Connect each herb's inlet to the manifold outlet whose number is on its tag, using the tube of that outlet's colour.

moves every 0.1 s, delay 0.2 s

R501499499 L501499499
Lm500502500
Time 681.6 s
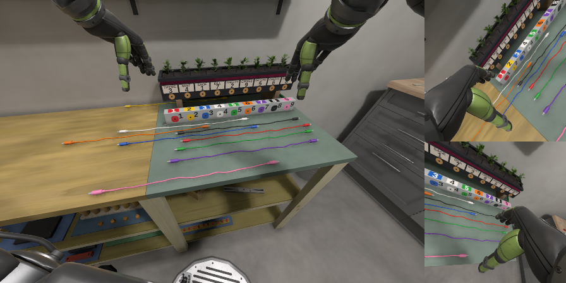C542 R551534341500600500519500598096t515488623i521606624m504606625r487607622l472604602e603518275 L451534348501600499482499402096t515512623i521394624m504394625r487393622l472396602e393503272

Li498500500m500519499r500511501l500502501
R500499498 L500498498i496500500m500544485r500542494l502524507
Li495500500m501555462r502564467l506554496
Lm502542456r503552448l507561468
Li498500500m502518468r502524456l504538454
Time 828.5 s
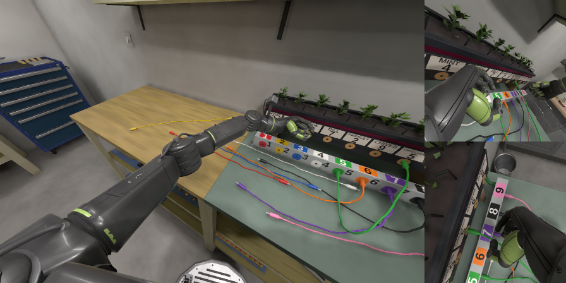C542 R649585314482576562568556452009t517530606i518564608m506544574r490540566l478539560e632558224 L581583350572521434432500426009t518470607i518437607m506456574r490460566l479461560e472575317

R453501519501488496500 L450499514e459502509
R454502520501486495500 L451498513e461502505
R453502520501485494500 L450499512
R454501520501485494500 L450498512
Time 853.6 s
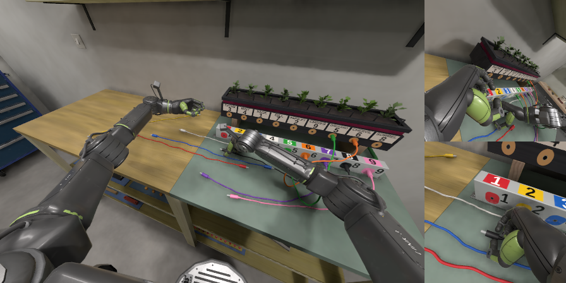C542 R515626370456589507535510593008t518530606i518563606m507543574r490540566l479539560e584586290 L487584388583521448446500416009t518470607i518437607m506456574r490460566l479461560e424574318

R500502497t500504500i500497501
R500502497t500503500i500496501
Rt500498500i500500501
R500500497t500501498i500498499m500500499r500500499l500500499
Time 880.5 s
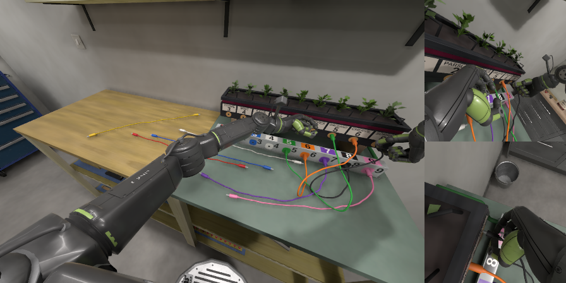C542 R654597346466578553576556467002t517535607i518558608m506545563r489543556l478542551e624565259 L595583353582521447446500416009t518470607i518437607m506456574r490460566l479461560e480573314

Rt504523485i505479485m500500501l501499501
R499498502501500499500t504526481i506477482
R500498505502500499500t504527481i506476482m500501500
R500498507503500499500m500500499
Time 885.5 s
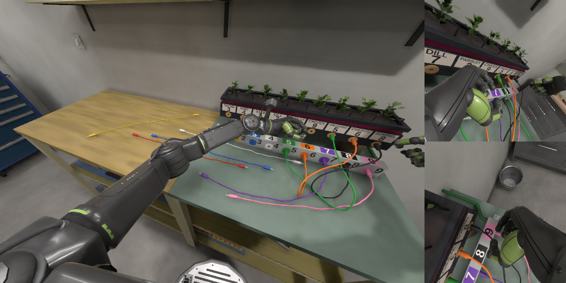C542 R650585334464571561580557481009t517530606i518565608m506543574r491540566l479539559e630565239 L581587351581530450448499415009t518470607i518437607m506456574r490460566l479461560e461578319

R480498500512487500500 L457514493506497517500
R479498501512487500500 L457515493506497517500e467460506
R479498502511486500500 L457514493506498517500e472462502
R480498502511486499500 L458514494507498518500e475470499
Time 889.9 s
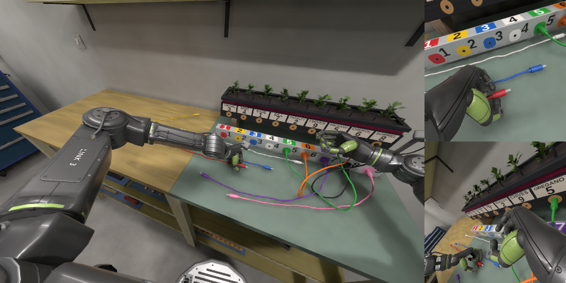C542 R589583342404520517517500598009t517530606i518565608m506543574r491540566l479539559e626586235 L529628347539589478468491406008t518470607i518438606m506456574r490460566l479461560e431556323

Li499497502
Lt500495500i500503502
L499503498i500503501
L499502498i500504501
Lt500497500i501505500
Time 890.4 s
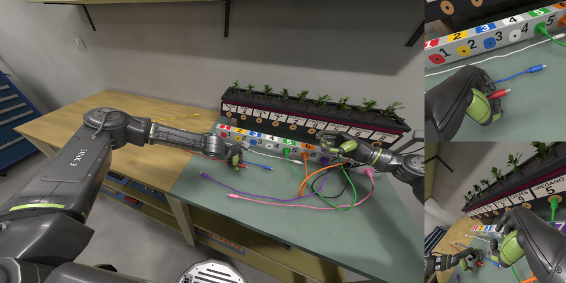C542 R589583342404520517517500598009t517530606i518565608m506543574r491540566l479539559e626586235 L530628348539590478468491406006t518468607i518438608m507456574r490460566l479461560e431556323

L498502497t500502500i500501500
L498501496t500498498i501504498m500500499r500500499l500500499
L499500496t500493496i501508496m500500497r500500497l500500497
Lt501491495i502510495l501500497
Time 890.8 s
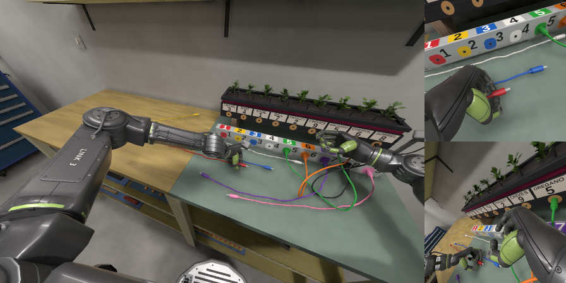C542 R589583342404520517517500598009t517530606i518565608m506543574r491540566l479539559e626586235 L529627347539590478468491406004t518467607i518440608m507456574r490460566l479461560e431556323

Lt501492496m500500497r500500497
Lt501492496m500500497r500500497l501499498
Lm500500497r500500497l500500498
L499499499t501490495i501510495m500500497r500500497l500500498
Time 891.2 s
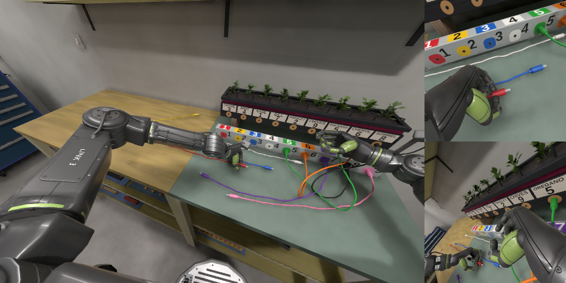C542 R589583342404520517517500598009t517530606i518565608m506543574r491540566l479539559e626586235 L529627347538590478468490406001t518465606i519442607m507456571r490460563l479460556e431556323

L499490499499499500500i501511495m500500497r500500497l500500498
L499482498498496499500t501489494i501511494m500500497l500499498
L499478499497491498500m500500497r500499497l500499498
L497481500496486498500m500500497l500499498
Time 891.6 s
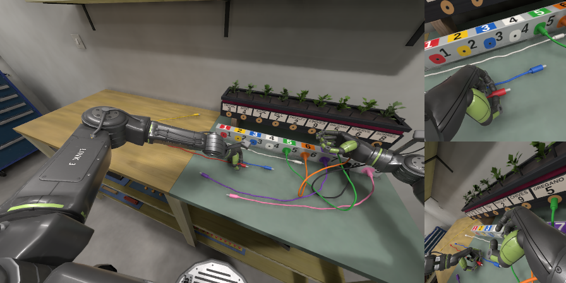C542 R589584342404520517517500598009t517530606i518565608m506543574r491540566l479539559e626586235 L529625347539589477469489405001t518465606i518442608m507456567r490460559l479460554e430554323

L495483502495484498500i502511494m500499498e501494500
L494485504494483498500m500499498r499499499l500499499e501494500
L493487507495483497500e500496500
L491490508495483498500e498497499
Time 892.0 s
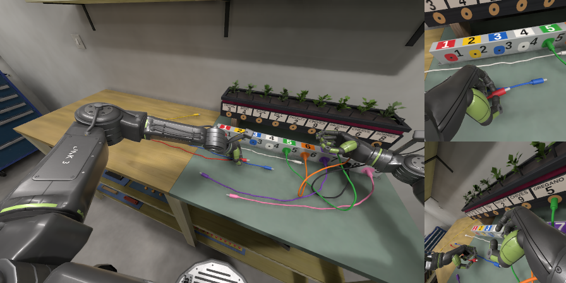C542 R589584342404520517517500598009t517530606i518565608m506543574r491540566l479539559e626586235 L528618348546587480490483402001t518465606i518442608m507455563r490459557l478459552e430552322

L489491510495483498500r500498499e497496499
L489494510494483498500
L490491511495484497500
L489496511494484498500
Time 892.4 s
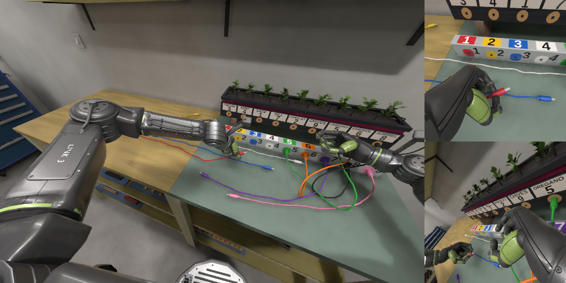C542 R589583342404520517517500598009t517530606i518565608m506543574r491540566l479539559e626585235 L525613352553583486515475404001t518465606i518442608m507455562r490458556l478458551e429549322

L488496512495483498500
L489497511495483498500
L489498510495483498500
L489497511495483498500e501497500
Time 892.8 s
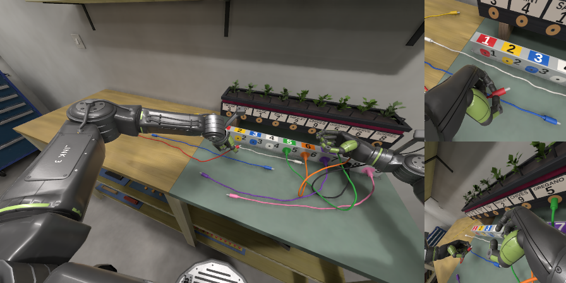C542 R589583342404520517517500598009t517530606i518565608m506543574r491540566l479539559e626585235 L521611358559581494537467413001t518465606i518442608m507455562r490457556l478458551e428550322

L489497511495484497500
L489498512495484498500
L489499512494483498500
L490500512494483498500
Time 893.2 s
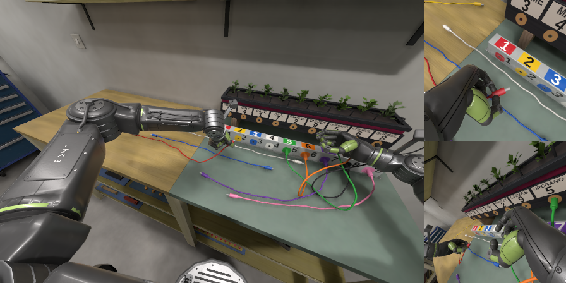C542 R589583342404520517517500598009t517530606i518565608m506543574r491540566l479539559e626585235 L516610363562578503556459428001t518465606i518442608m507455562r490457556l478458551e429550322

L490501511495483498500
L490502511495483497500
L491505511495484497500
L492507511495483498500e510502502
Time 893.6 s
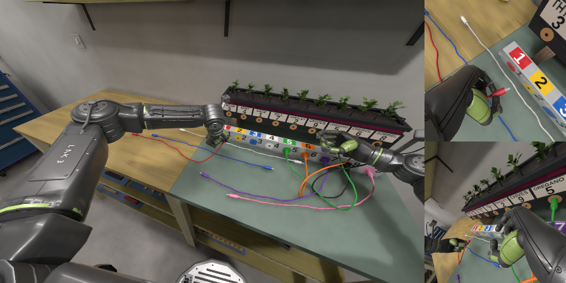C542 R589583342404520517517500598009t517530606i518565608m506543574r491540566l479539559e626585235 L512611369562577513571451449001t518465606i518442608m507455562r490457556l478458551e430551322

L495509509495483498500
L496511509495484498500
L496515508496490499500
L497515508499496499500
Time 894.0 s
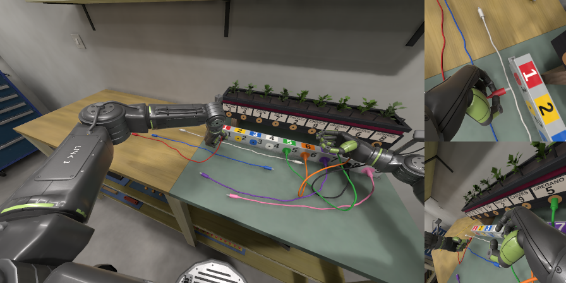C542 R589584342404520517517500598009t517530606i518565608m506543574r491540566l479539559e626586235 L510615374560576523579445473001t518465606i518442608m507455562r490457556l478458551e434554323

L498509505
L498502501
hold
L499499499
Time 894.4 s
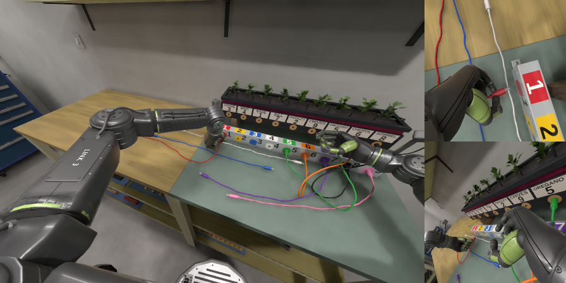C542 R589584342404520517517500598009t517530606i518565608m506543574r491540566l479539559e626586235 L509620377560576525580444479001t518465606i518442608m507455562r490457556l478458551e436557323

hold
hold
L501498503498503501500
L503497507496505501500
L503496507496506501500
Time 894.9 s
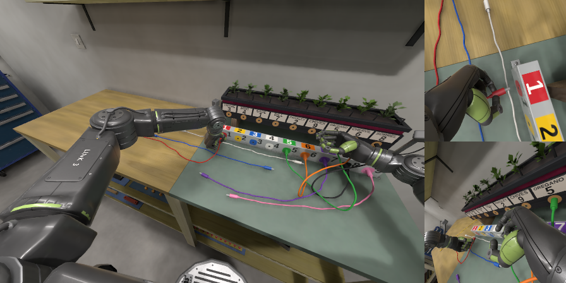C542 R589584342404520517517500598009t517530606i518565608m506543574r491540566l479539559e626586235 L509620377560577524580444479001t518465606i518442608m507455562r490457556l478458551e436557324

L502497505497505501500
L502498504
L501499504
L500499504
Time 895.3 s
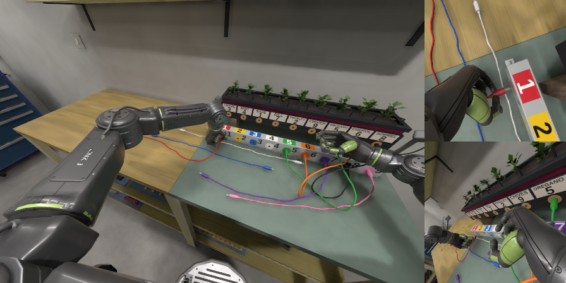C542 R589584342404520517517500598009t517530606i518565608m506543574r491540566l479539559e626586235 L511619380560579515579444475001t518465606i518442608m507455562r490457556l478458551e440557324

L500499503
L500499502
hold
hold
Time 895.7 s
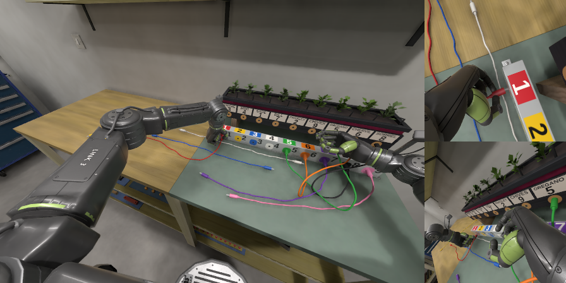C542 R589584342404520517517500598009t517530606i518565608m506543574r491540566l479539559e626586235 L511620382560579515579444476001t518465606i518442608m507455562r490457556l478458551e442557324

Lt502487493i503514491m500500501
L499498501t503479487i505521485r500500501
L500498503501500499500t504475484i506524482
L502497505502500499500t504475483i506524481
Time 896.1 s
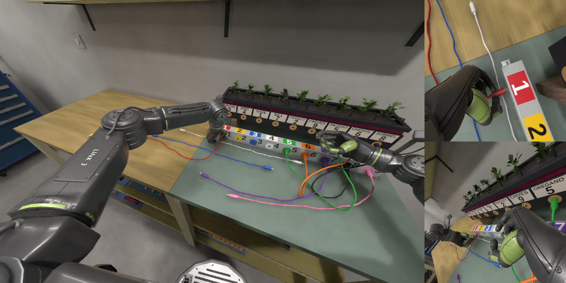C542 R589584342404520517517500598009t517530606i518565608m506543574r491540566l479539559e626586235 L511620382560579515579444476001t518465606i518442608m507455563r490457556l478458551e442557324

L503498506503500499500r500500499
L503497507504500498500t504475482i506525480m500500499
L503496509504500498500
L504496510504500498500
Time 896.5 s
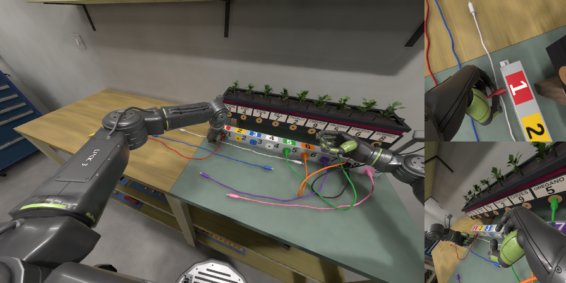C542 R589583342404520517517500598009t517530606i518565608m506543574r491540566l479539559e626586235 L512620384560578517579444474001t517464606i518441608m507455563r490457556l478458551e442558325

L505495510
L505495509504501498500
L506495509
hold
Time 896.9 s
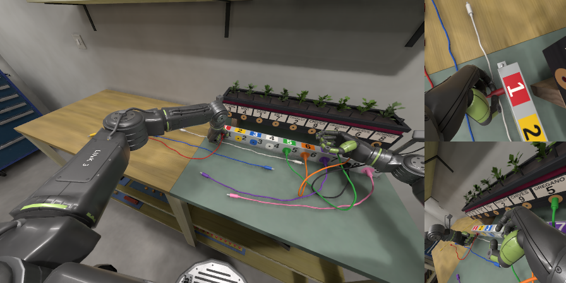C542 R590583343404520517517500598009t517530606i518565608m506543574r491540566l479539559e626586236 L513620386561576520578444473000t515463605i518441608m507455562r490457556l478458551e443558325

hold
L501497503t505482488i505521486e498495500
L498499498t502493497i502508497
L498499497t500501500i500499500
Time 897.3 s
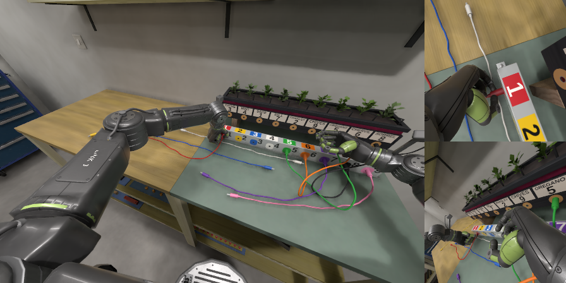C542 R590583343404520517517500598009t517530606i518565608m506543574r491540566l479539559e627586236 L513620386562576521578444472000t515463605i518440609m507455562r490457556l478458551e442558325

Lt499503500i499497500
Lt499505500i499495500
hold
L499499499500500500500i500497500
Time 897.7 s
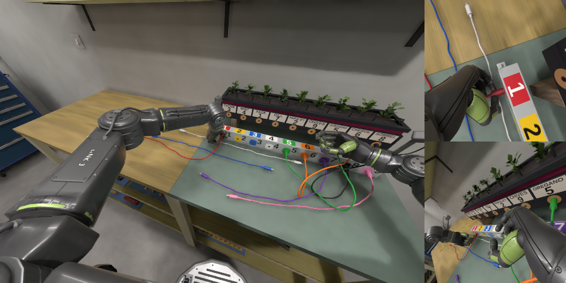C542 R589584342404520517517500598009t517530606i518565608m506543574r491540566l479539559e626586235 L512620385563575521577444471003t515465605i518438609m507455562r490457556l478458551e440558324

L497497499t501502500m500501504r500502502l500501501
L491490496t502502501i500500499m500502507r500502506l500500503
L484483492i500501499m500501509r500500505l500501504
L480481485r500501503l501503504
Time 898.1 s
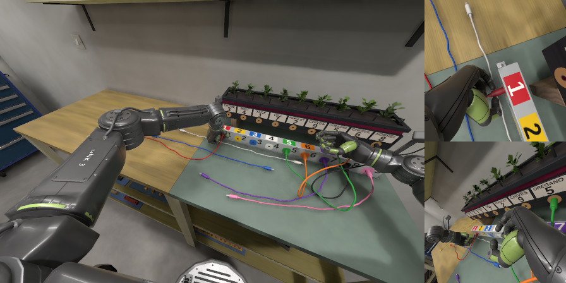C542 R589584342404520517517500598009t517530606i518565608m506543574r491540566l479539559e626586235 L511619384562575521577444471008t515469605i518435609m507456564r490459557l478459552e438557324

L479483480m500500505r500500502l501502505
L487490485t501500500r500500502
L495496495r500500502
Lr500500502l500500502
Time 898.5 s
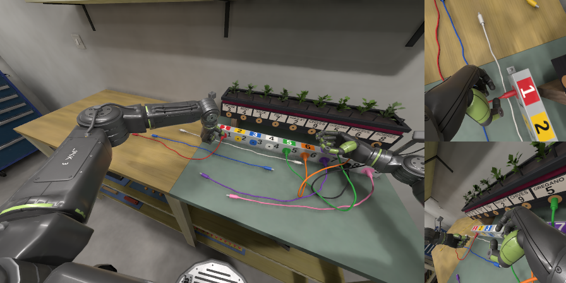C542 R589584342404520517517500598009t517530606i518565608m506543574r491540566l479539559e626586235 L504612378563575522577444471009t517470606i518436608m507457573r490459562l479461557e428553322

Lr500500502
L499499499r500500502
hold
hold
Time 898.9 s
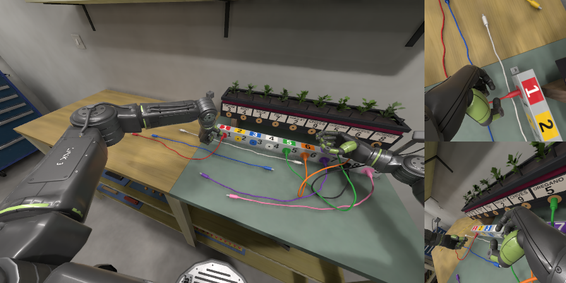C542 R589584342404520517517500598009t517530606i518565608m506543574r491540566l479539559e626586235 L504612378563575521577444471009t517470606i518436608m507457574r490459565l479461560e428553322

L499498499
hold
L499499499
hold
hold
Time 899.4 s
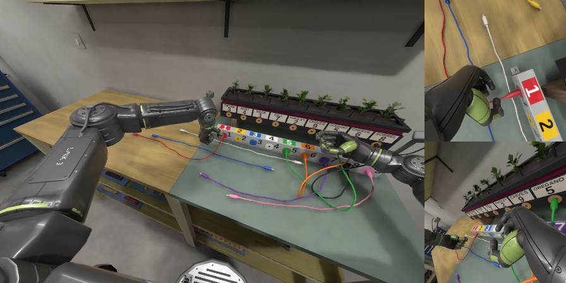C542 R589584342404520517517500598009t517530606i518565608m506543574r491540566l479539559e626586235 L504612377563575521577444471009t518470606i518436608m507457574r490459565l478461560e428553322

R497497498498502492500 L494492491
R495496498495504485500 L487486483e483489495
R493494497494505483500 L473483484502503501500
R493495498494505483500 L460484489503506502500
R493496498494505483500 L453486494504510503500
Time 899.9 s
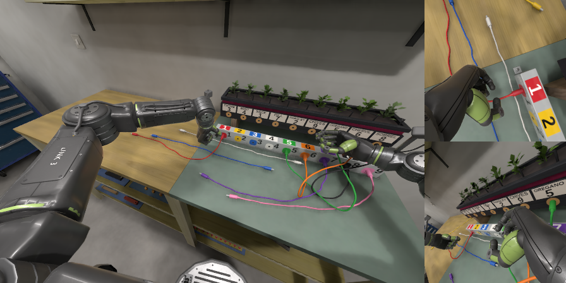C542 R588584342408535519521502598009t517530606i518565608m506543574r491540566l479539559e629578233 L500608373563575521577444470009t518470606i518436608m507457574r490459565l479461560e420550319

R493496499493505483500 L451487496505514504500
R494496499493505483500 L451488497506516505500e457495474
R494496498494505483500 L451487497506516505500
R494496498494505483500 L452488497506515505500
